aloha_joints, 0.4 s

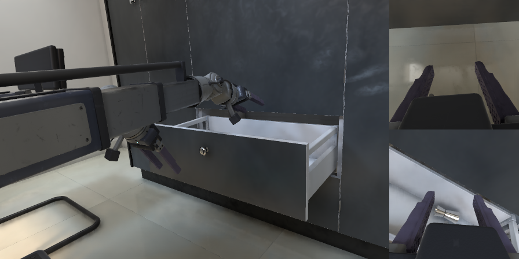R joints -11 124 124 -23 -25 0, 906 -45 203, 92 1 -39, 17 -91 38, 57. L joints -23 4 5 -15 -60 29, 559 17 97, 55 1 -83, 4 -100 1, 60. Torso joints 142. Camera 131 -504 357, 70 67 -24, 67 -74 -9
[-0.393, 0.004, 0.005, -0.263, -1.041, 0.503, 0.76, -0.191, 0.124, 0.124, -0.399, -0.436, 0.006, 0.71, 0.142]

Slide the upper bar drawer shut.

[-0.382, 0.017, 0.018, -0.260, -1.036, 0.481, 0.55, -0.077, 0.101, 0.101, -0.484, -0.396, -0.004, 0.99, 0.142]
